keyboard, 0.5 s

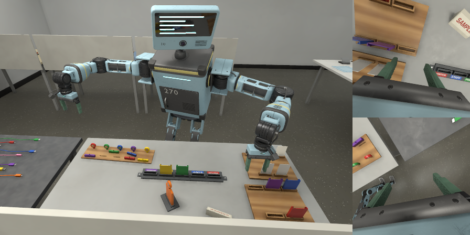R -649 618 1018, 0 100 0, -95 0 33, 110. L 378 683 605, -1 99 -12, -100 -1 4, 70. Base. Camera 816, 0 55 83, 100 -1 0

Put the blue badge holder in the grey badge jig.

L> d114 f3 s20 i4
